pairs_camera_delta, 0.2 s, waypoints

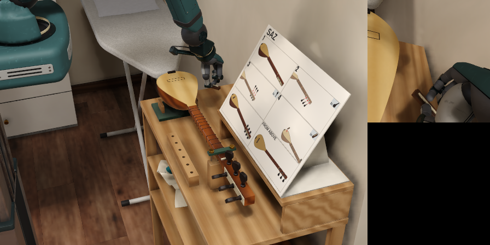R 97 -113 1659, 8 91 40, 55 -37 75, 1, tips 18 34 106, 19 57 108, 6 43 64. Base. Camera 1770, -3 -83 -56

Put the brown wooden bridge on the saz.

position x=-101 y=-58 z=+57 rotation rx=-1.7 ry=-17.7 rz=-44.7 grip=-1 thumb thumb_x=+0 thumb_y=+4 thumb_z=-2 index index_x=+1 index_y=-6 index_z=-3 middle middle_x=+0 middle_y=+1 middle_z=-1
